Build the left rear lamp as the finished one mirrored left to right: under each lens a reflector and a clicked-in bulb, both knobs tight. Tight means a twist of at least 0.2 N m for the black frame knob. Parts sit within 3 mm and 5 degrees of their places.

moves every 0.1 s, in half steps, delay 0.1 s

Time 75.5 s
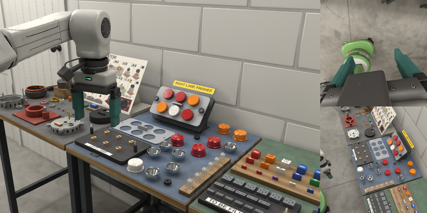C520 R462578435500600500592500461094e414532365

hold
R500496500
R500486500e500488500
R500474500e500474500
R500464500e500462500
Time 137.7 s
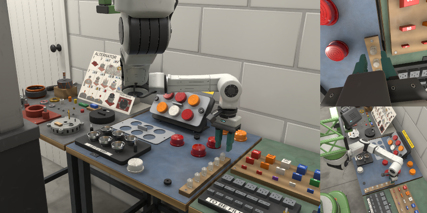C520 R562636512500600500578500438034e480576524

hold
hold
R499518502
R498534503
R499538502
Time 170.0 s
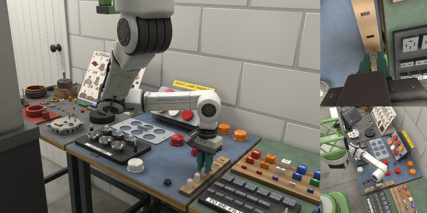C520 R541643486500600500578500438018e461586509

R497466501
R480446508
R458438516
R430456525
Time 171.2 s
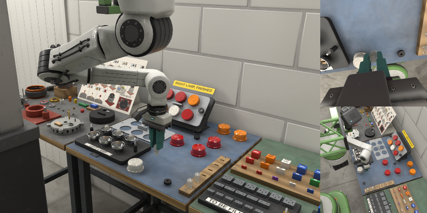C520 R494630505500600500578500438018e414553492

R403496551
R406496555
R408498559
R411498561
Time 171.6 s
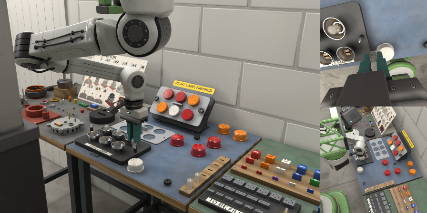C520 R474630516500600500578500438018e406540481

R412498564
R412498567
R414498568
R416496569
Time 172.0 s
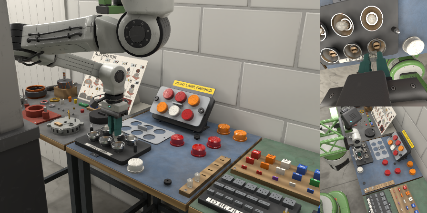C520 R455629531500600500579499438018e403535477

R417496567e499490502
R422498563e502494508
R430498559e504500512
R447498544e503502509
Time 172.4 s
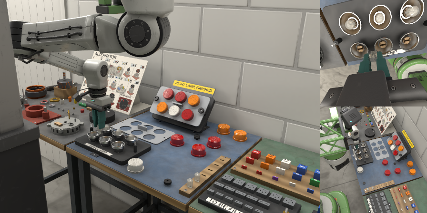C520 R438629544500600500578499438018e404534479

R468498527
R485500512
hold
hold
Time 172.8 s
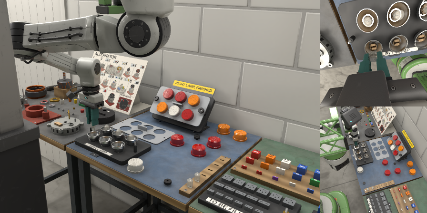C520 R434629548500600500578500438018e404535479

hold
R501512498
R500526500
R502536501
R500536500
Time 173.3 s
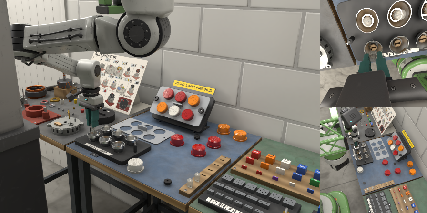C520 R434632548500600500579500438018e405538480

R501528498
R501518498
hold
R500502500
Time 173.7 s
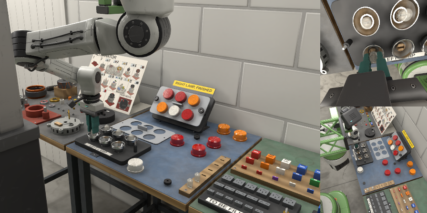C520 R434638548500600500579500438018e405541480

hold
hold
R500508500
R500518500
R500520500
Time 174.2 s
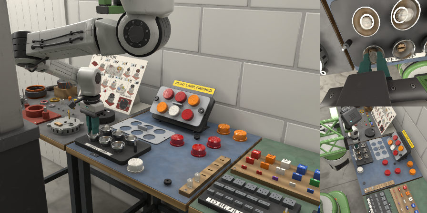C520 R434639548500600500579500438018e406542481

R500524500
R501526498
R501524498
R501514498
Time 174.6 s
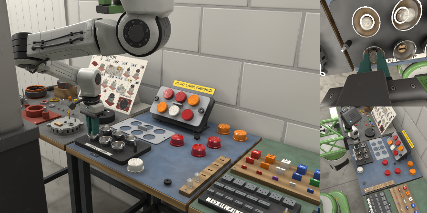C520 R434639548500600500579500438018e406542481

R501504498e501498503
R501500498e501496503
R501498498e501496503
hold
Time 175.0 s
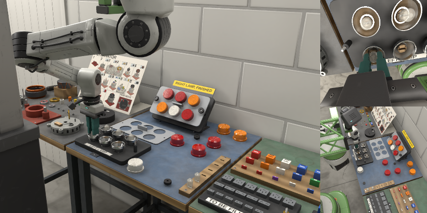C520 R434639548500600500579500438018e406541481

hold
R500496500498500499510
hold
hold
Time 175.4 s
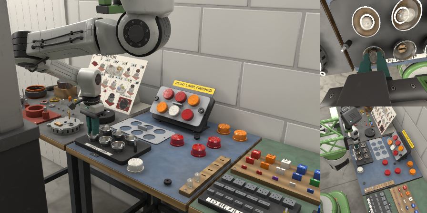C520 R434639548500600500579500438018e406541481

hold
hold
hold
R501492498
R501478498
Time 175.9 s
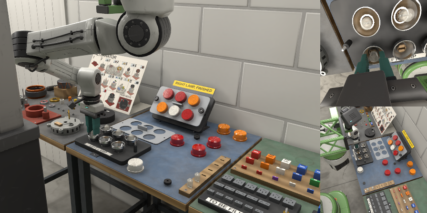C520 R434638548500600500579500438028e406541481

R509456494
R526438483
R547444466500500500507e489456488
R569470450
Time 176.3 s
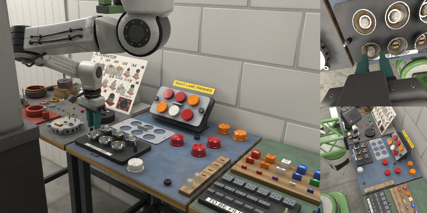C520 R438628545500600500579500438028e403533479

R585494441
R589506439
R587510438
R587510438e508512520
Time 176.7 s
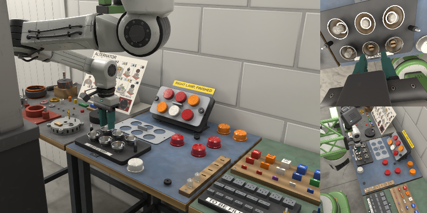C520 R455627533500600500579500438035e404534479

R589508439e514518529
R590508437
R588508436
R587510438
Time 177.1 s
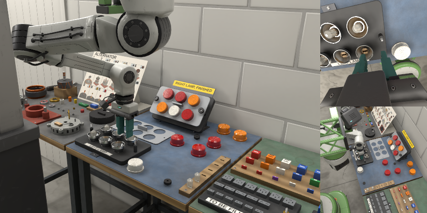C520 R474629519500600500579500438035e407540485

R589510439
R589508439
R589508439
R587508438
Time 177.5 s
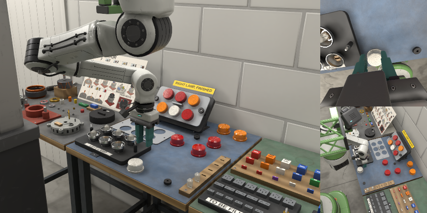C520 R493631506500600500579500438035e416553494

R587508438
R587508438
R589510439
R589510439
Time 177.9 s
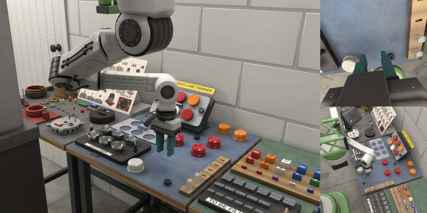C520 R512633493500600500579500438035e432569503

R585508441
R578506444
R564506454
R543504468e559530508
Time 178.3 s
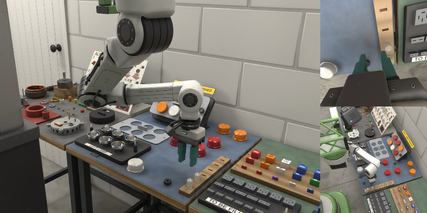C520 R529635480500600500579500438035e452584506

R523502484e534508513
Re516500508
R503500499
R500500500
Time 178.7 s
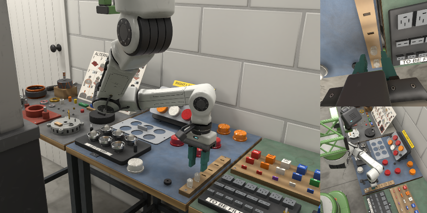C520 R534635477500600500579500438035e457585508

hold
R500510500
R498526499
R498536499
R500536500
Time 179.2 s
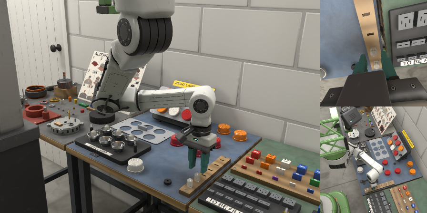C520 R534639477500600500579500438035e456586507

R501524498
R501510498
R500502500
hold
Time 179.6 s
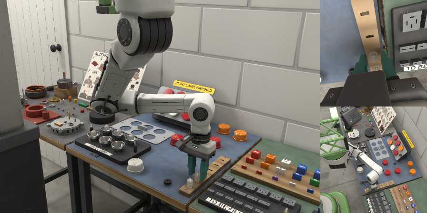C520 R534644477500600500579500438035e456586507

R500498500500500500466
R500498500
hold
hold
hold
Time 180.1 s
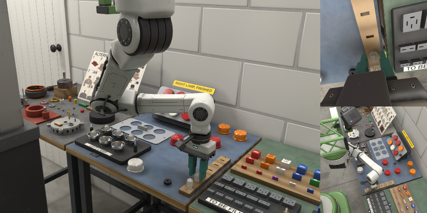C520 R534643477500600500579500438021e456586507

hold
hold
hold
R500490500
R500474500
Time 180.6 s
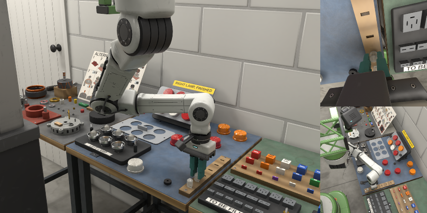C520 R534643477500600500579500438018e456586507

R491456506
R472440517
R448444535
R424468553
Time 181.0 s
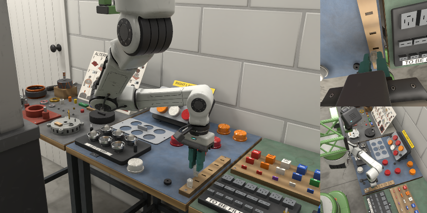C520 R530633480500600500579500438018e450580509

R411488561
R407496563
R407498563
R407498563
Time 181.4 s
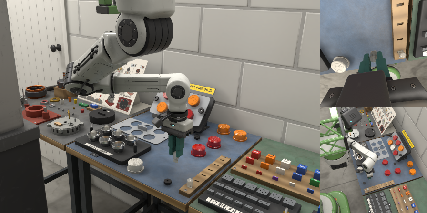C520 R511630493500600500579500438018e427562503

R407498563
R407496563
R407496563
R409496564
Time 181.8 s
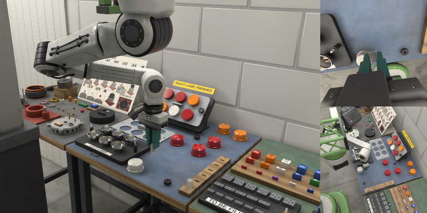C520 R491630507500600500579500438018e412545492

R409498564
R407498563
R407498563
R407496563502500501500
